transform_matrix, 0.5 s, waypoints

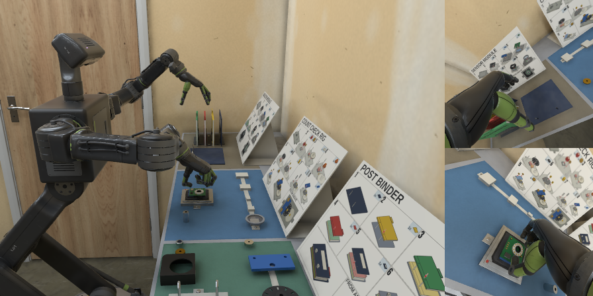R 432 -45 41, -2 -2 -100, 100 0 -2, 29, tips 17 15 107, 16 75 107, 6 43 74, -10 40 66, -22 39 59. L 413 384 264, 1 0 -100, -100 0 -1, 96, tips 15 12 123, 21 -106 124, 4 -106 125, -13 -107 122, -28 -104 102. Base. Camera 446 -1166 565, 6 95 -32, 100 -6 1
right matrix: -0.005 1.000 -0.018 0.432 1.000 0.004 -0.020 -0.045 -0.020 -0.018 -1.000 0.041; gripper: 0.029; thumb: 0.017 0.015 0.107; index: 0.016 0.075 0.107; middle: 0.006 0.043 0.074; ring: -0.010 0.040 0.066; little: -0.022 0.039 0.059
left matrix: 0.000 -1.000 0.010 0.413 -1.000 0.000 0.000 0.384 0.000 -0.010 -1.000 0.264; gripper: 0.096; thumb: 0.015 0.012 0.123; index: 0.021 -0.106 0.124; middle: 0.004 -0.106 0.125; ring: -0.013 -0.107 0.122; little: -0.028 -0.104 0.102
base: 0.000 0.000 0.000

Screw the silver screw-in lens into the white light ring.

right matrix: -0.004 1.000 -0.003 0.433 1.000 0.004 -0.006 -0.046 -0.006 -0.003 -1.000 0.063; gripper: 0.025; thumb: 0.016 0.019 0.106; index: 0.016 0.075 0.108; middle: 0.006 0.044 0.074; ring: -0.010 0.041 0.065; little: -0.021 0.039 0.059
left matrix: 0.000 -1.000 0.011 0.412 -1.000 0.000 -0.001 0.384 0.001 -0.011 -1.000 0.264
